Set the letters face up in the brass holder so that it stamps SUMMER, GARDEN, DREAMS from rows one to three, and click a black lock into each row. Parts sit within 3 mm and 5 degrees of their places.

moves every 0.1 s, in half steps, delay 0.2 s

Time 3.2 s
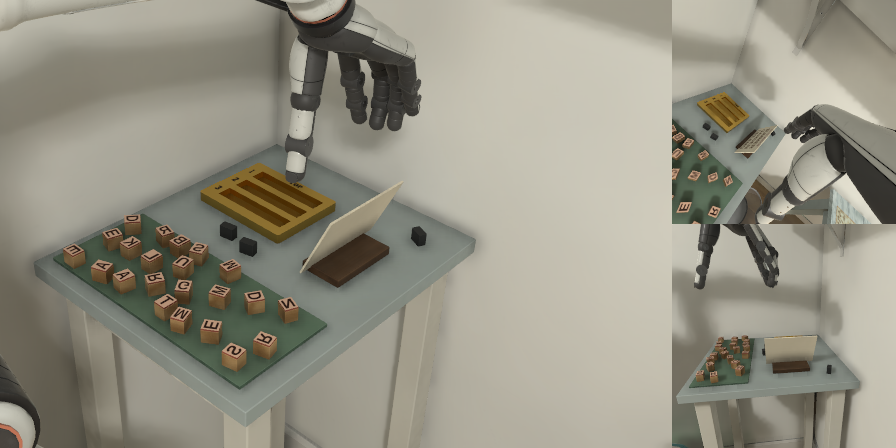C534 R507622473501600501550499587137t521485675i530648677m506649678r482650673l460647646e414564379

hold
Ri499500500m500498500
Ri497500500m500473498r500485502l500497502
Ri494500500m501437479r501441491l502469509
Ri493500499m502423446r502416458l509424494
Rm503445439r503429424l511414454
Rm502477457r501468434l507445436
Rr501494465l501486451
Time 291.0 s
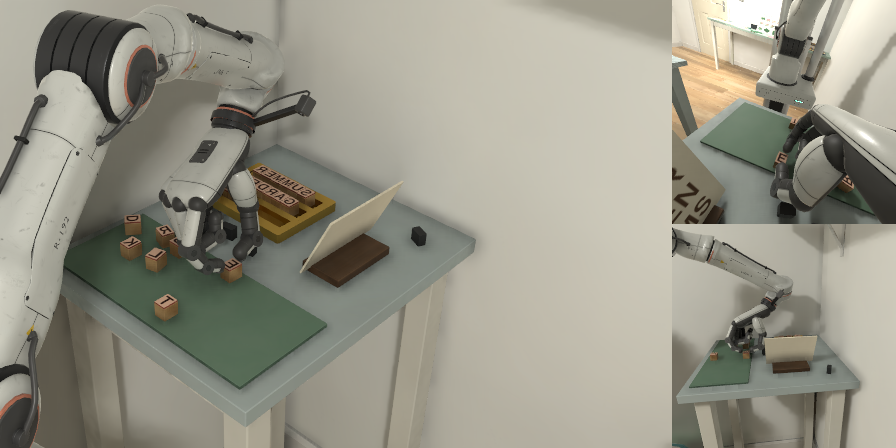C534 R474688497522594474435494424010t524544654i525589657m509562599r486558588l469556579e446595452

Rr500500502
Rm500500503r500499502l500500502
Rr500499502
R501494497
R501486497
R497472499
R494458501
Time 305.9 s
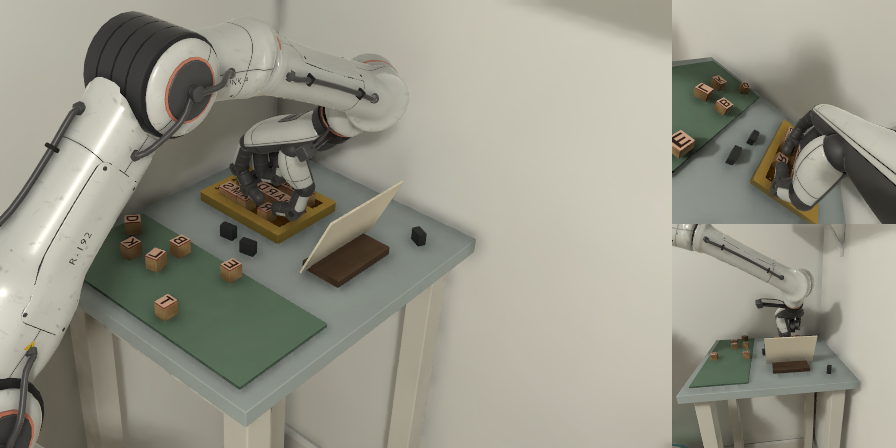C534 R486687535493599507421490560007t525546655i526585657m509563590r485561580l468560573e462590438

Rm499501506r500497505l500500504
Rr500497505l500500502
R498492501m500500502l501500502
R498484501r500501502
R498472501500502500500r500501502l501500502
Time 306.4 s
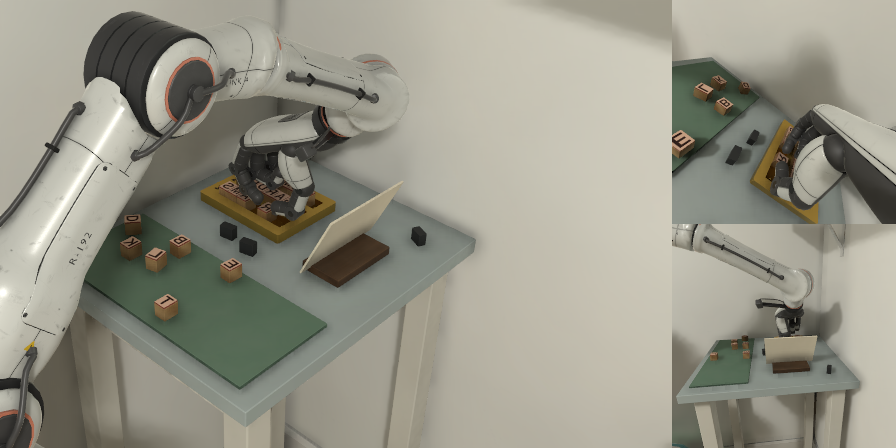C534 R486687535493599507421490560007t525547655i526587657m508562604r486556591l469557582e462590438

R497460499500506500500r500501502l501499502
R493460490500516500500t500497500i499502500
R492470473500532500500
R490478458499546498500
R489482452499552498500
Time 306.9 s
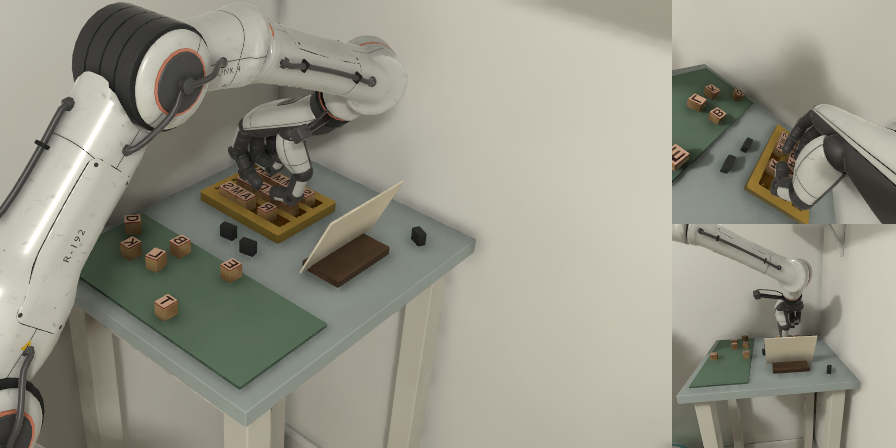C534 R485680535493599507425490565007t525546655i526587657m509561605r486557594l470556584e459586435

R487488451500554500500
R486492449499556498500
R486494449499558498500
R486494449499556498500
R487496451499554498500
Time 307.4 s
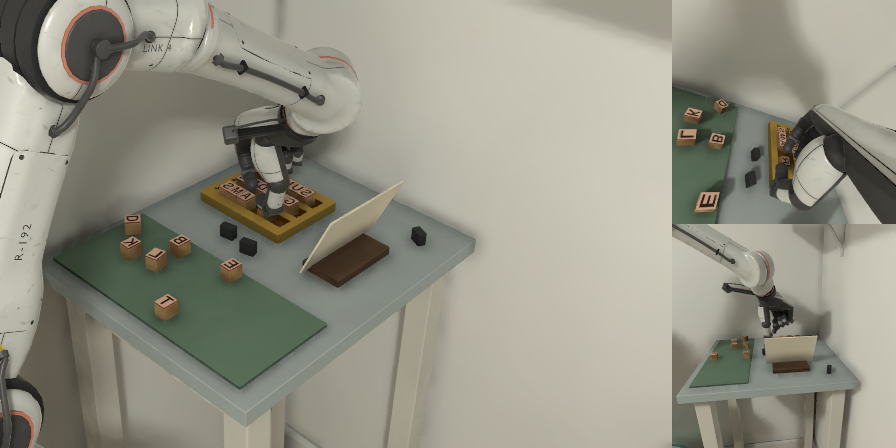C534 R482676523497600509464491593010t525544655i525589657m509562605r486557594l470555585e445570415

R488498453499554498500
R487500457497550499500
R491502465497538497500
R492502473497532497500
R494502476499528498500
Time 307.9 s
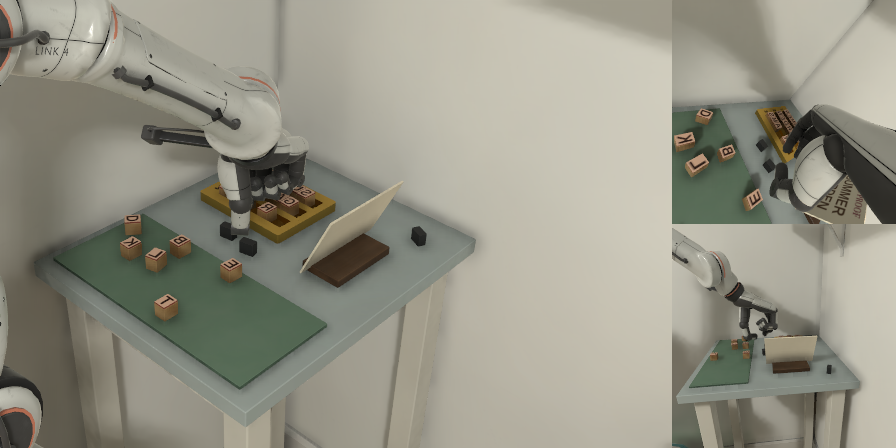C534 R479676510501600509516491598010t525544655i525589657m509562605r486557594l470555585e430563396

R495502480499522498500
R496502482497520499500
R497502484497520499500
R495502485498518501500
R495504485498518501500
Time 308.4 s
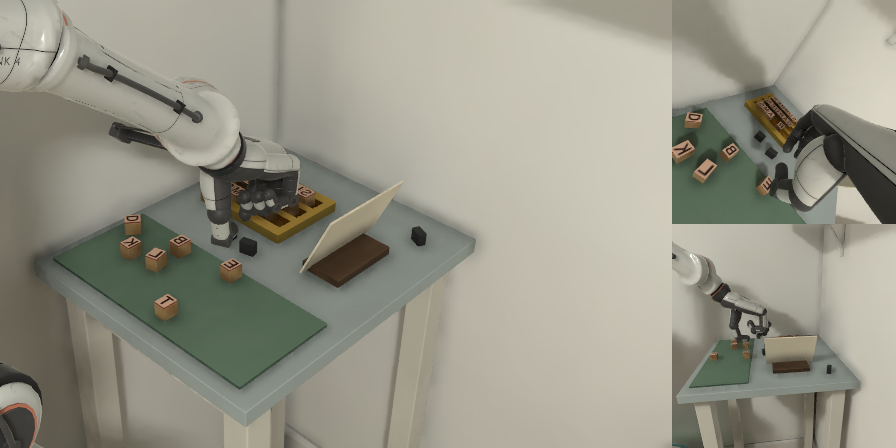C534 R478677504503600508541491591010t525544655i525589657m509562605r486557594l470555585e425563389

R497504484500520500500
R496506482500522500500
R496508482498522501500
R496508482497520499500
R497510484499518498500
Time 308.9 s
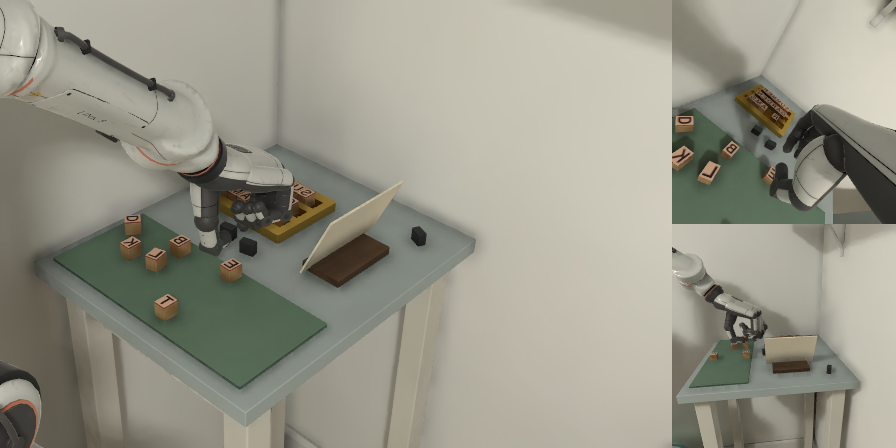C534 R476678499504600507557492582010t525544655i525589657m509562605r486557594l470555585e423563385

R500510489500512500500
R499510494500508500500
R498508496
R499504498
hold
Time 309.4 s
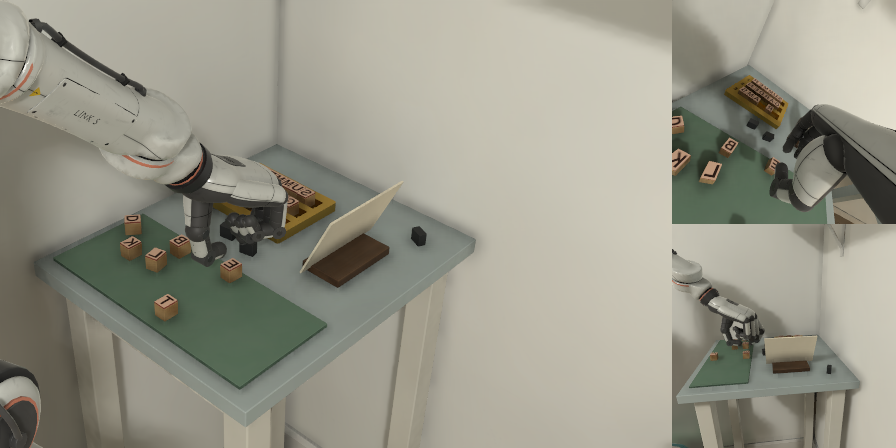C534 R475681496505600506568493573010t525544655i525589657m509562605r486557594l470555585e423563384

hold
hold
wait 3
R501504497500502500500
R501508497498502501500
R501514497
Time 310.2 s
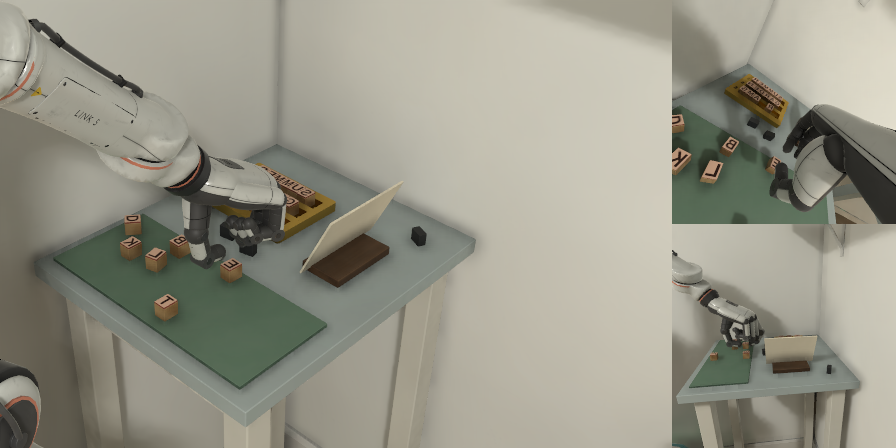C534 R475682496505600506568492573010t525544655i525589657m509562605r486557594l470555585e423563385

R502518499
R501520497
R499516498
R500510500
R500506500
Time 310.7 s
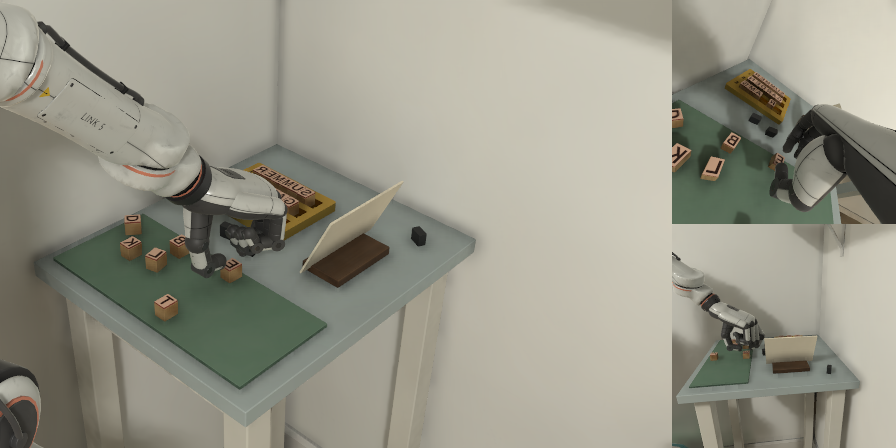C534 R476686496504600505569494572010t525544655i525589657m509562605r486557594l470555585e424563388

hold
hold
hold
R502500499t500507500i501495500
hold
Ri501494500
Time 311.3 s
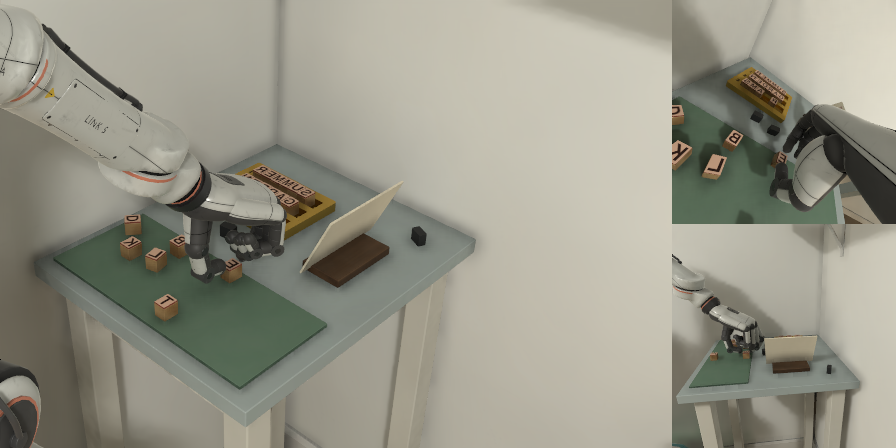C534 R475688496505600505569493573010t525544655i525589657m509562605r486557594l470555585e425563389

Rt500500499i500498498
R499500498t500502498i500496497m500500498r500501498l500500498
Rt500504497i500495496m500500495r500500496l501500496
Ri501495498r500500496
Rt501505498m500500495r500500496l501501496
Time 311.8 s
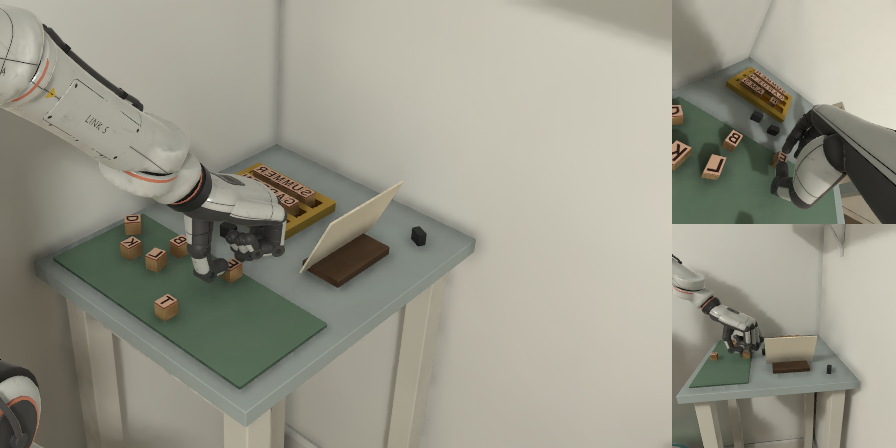C534 R476688496505600505569493572006t524547655i525586657m509561605r486557594l470555584e425563389

Rm500500496r500500496l501501496
Rm500500496r500500496
Rm500500496r500501496l500501497
R500494500m500500496r500501496l500501497
R500486500m500500496r500501496l500501497
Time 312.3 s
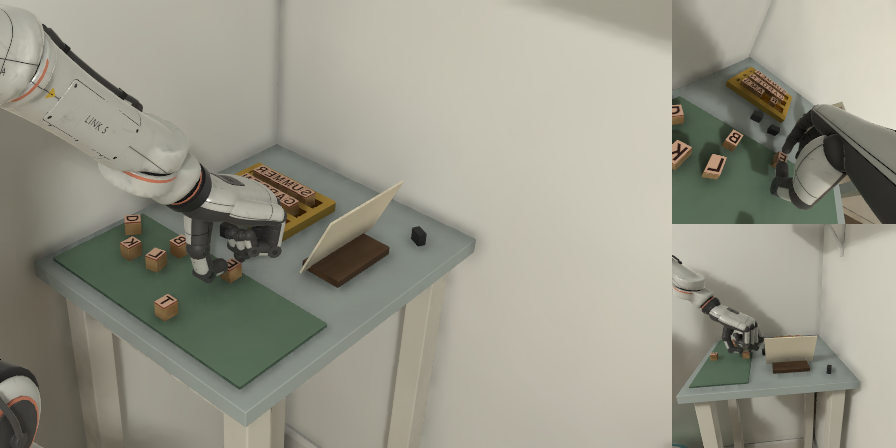C534 R475688496505600505569493573006t525547655i526586657m509562597r486557587l470556578e425563389

R502474499m500501496r499501496l500501497
R501462497
R502456514i500496498m500502498r499502498l500501498
R505456541502500499500
R509464568
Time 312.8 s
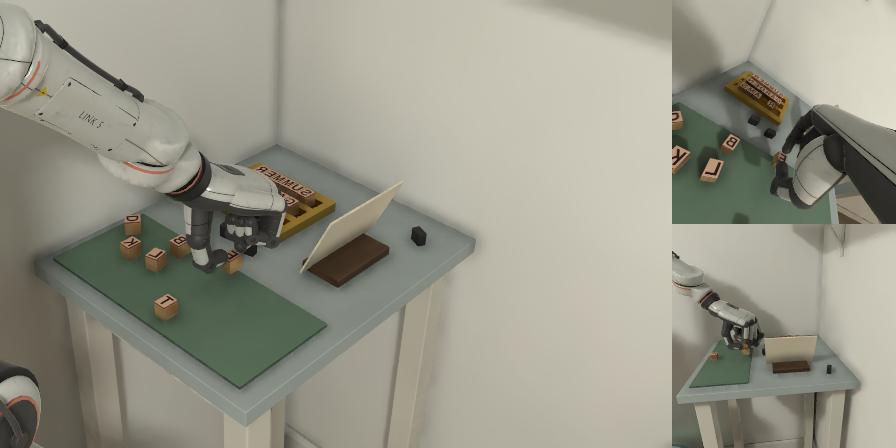C534 R476683496505600505569493572006t525547655i526586657m509563591r486558581l469558573e423563386

R512476589502500499500m500500499r500502499l500501500
R514488599504500498500
R514496603
R514504595505500498500
R512510585
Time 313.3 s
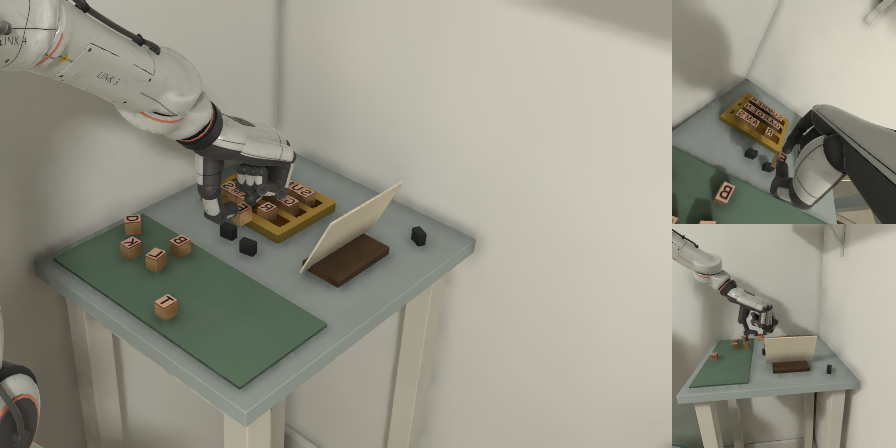C534 R478675515505600506569492572007t525547655i525586657m509564589r486561580l469560572e428563398

R509514564
R507518545
R506516524505500498500
R503510507
R500506500
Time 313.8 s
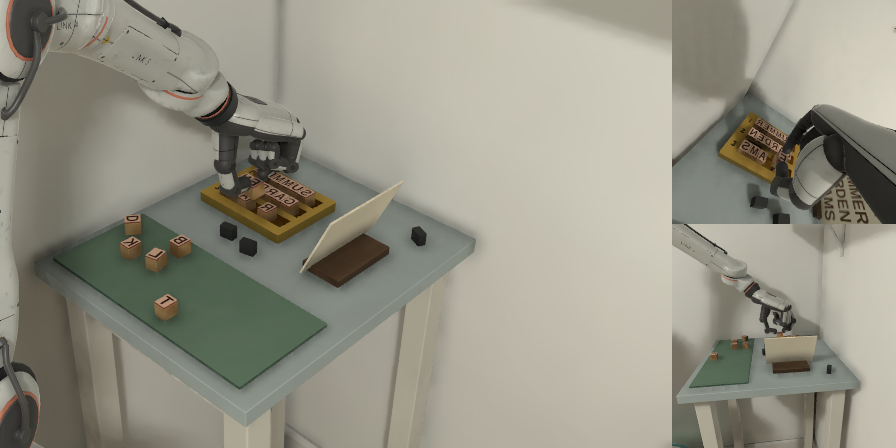C534 R481678536506600507568491572007t525547655i525586657m509564589r486561580l468560572e433568417

hold
hold
R501498497
hold
hold
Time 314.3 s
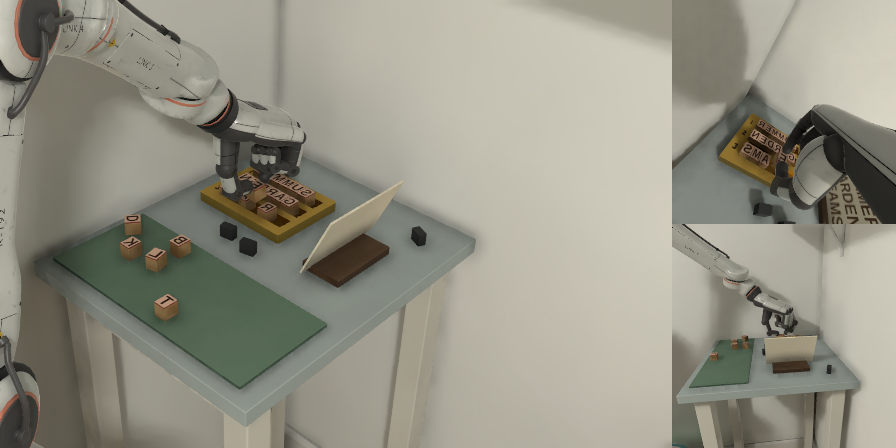C534 R481680538507599509568489572007t525547655i525586657m509564589r486561580l468560572e433569419

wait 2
R501502497502498504500
R501508497503496503500
R501512497503496501500
R501514497501498502500
R501514497
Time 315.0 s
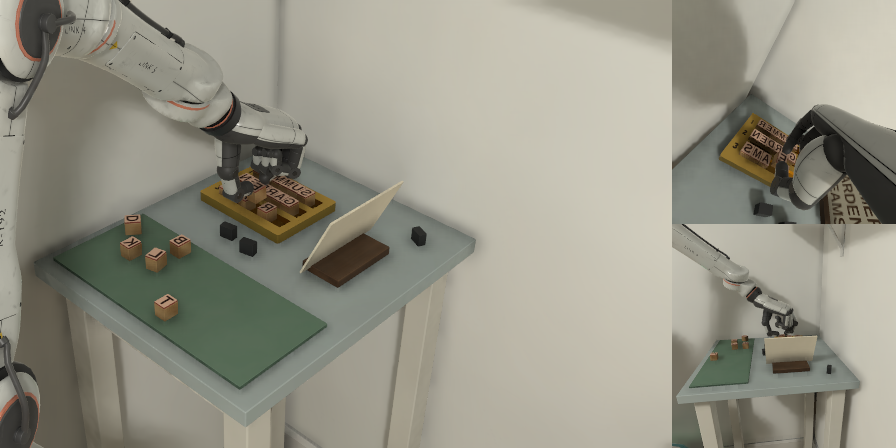C534 R481681538506599510567489573007t525547655i525586657m509564589r486561580l468560572e433569419

R499512498
R498506496
R498504496
R498502496
R498502496
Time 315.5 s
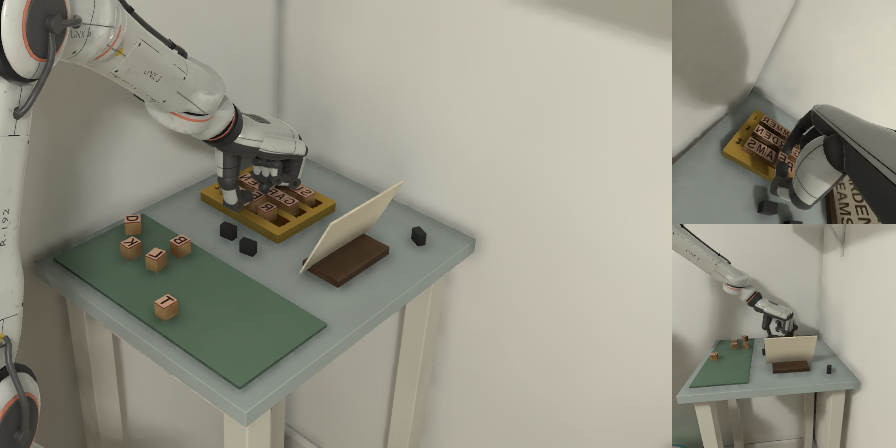C534 R481685537505599511567489574007t525547655i525586657m509564589r486561580l468560572e434570420

R499502498
R500504500498500501500
R498504501
R498504501
hold
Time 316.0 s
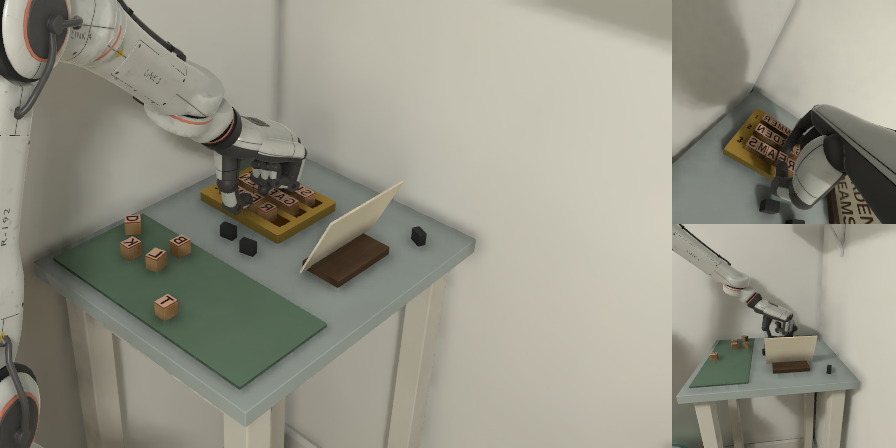C534 R481686538504599510567490574007t525547655i525586657m509564589r486561580l468560572e434570421

R499500498
hold
hold
Rt500504498i501497499
Rt500501500i500499500
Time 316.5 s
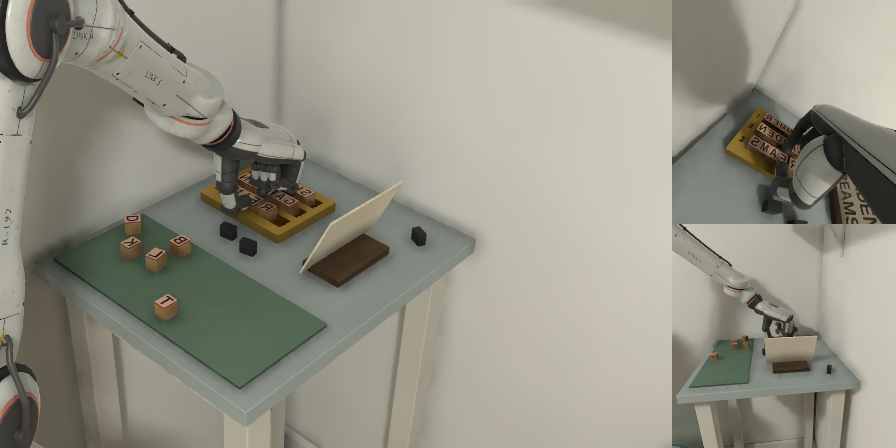C534 R481687538504599510567490574007t525547655i525586657m509564589r486561580l468560572e434570422

Rt500499500i500501500
Rt500498500
Ri500502500
Rm500499506r500497504l501497503
Rm500498510r500496505l500498504
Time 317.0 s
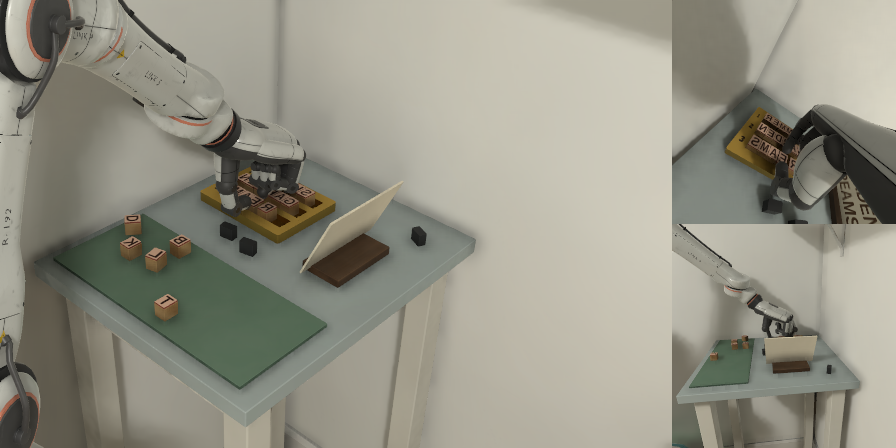C534 R481687538504599510567490574009t525546655i525587657m509564589r486561580l468560572e434570422

Rm500497511r500498509l501497508
Rm500500509r500499506l501499505
Rm500501506
Rm500500503r500500503l501500502
R502496499m500500502r500500503l500500502
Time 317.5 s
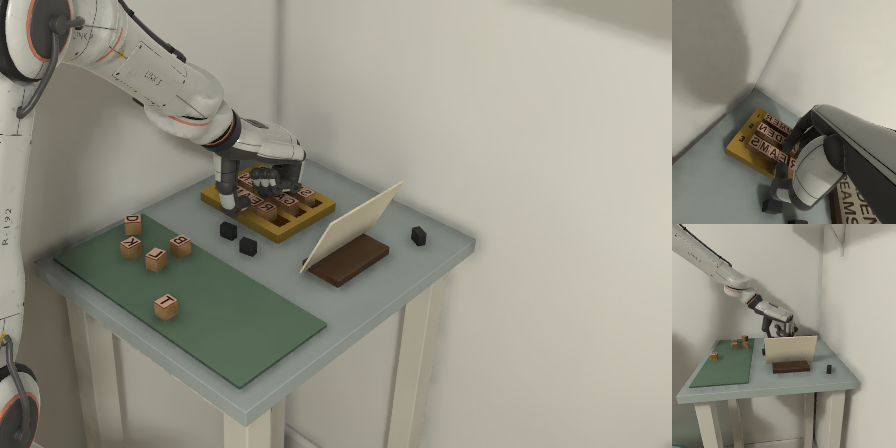C534 R481687538504599510567490574009t525545655i525588657m509561602r486557589l469556580e434570422

R502490499m500500502r500500503l500500502
R502480499r500500503l500500503
R501464497501498502500
R496456495501494502500t500499500i500501500
R469460485502486505500l501499501
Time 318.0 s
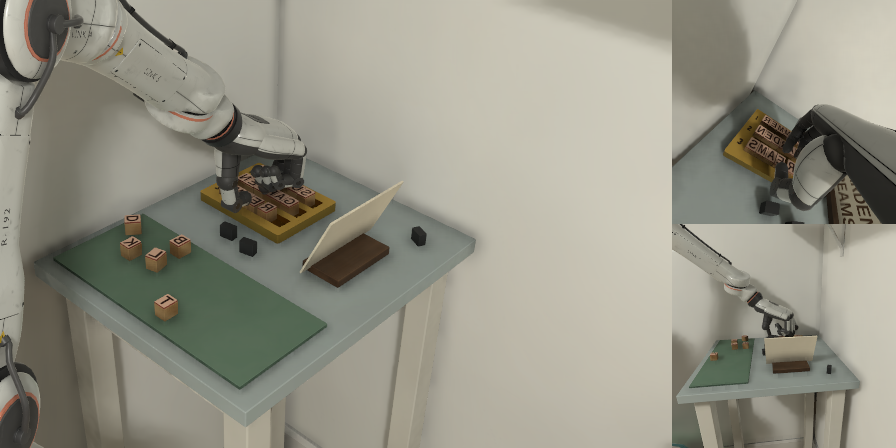C534 R481685538504599510567490574009t525545655i525589657m509561605r486557593l469556583e434570421

R441470476503478507500
R432478471504474509500t500499500
R435488472504474509500
R441494476504478509500
R444498479502480510500
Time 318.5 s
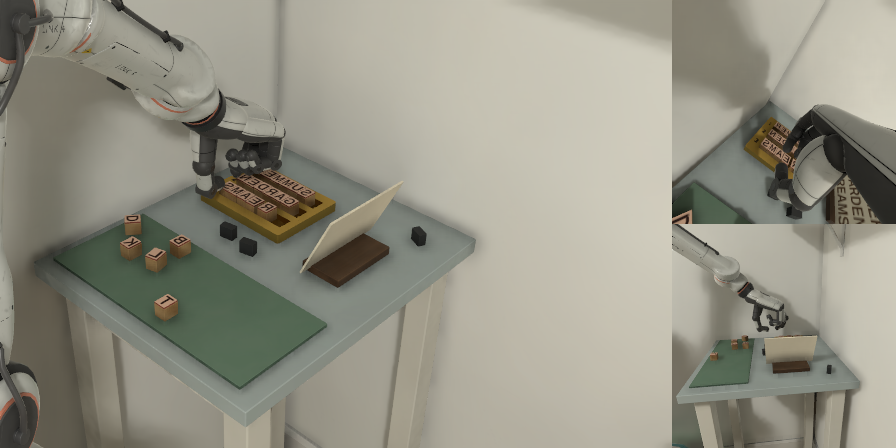C534 R469676534497599513554490584011t525544655i525589657m509562606r486557594l470555585e431566410

R446500478502480510500
R446502478501480508500
R444502479501478508500
R443506480500478511500
R442508478500478511500
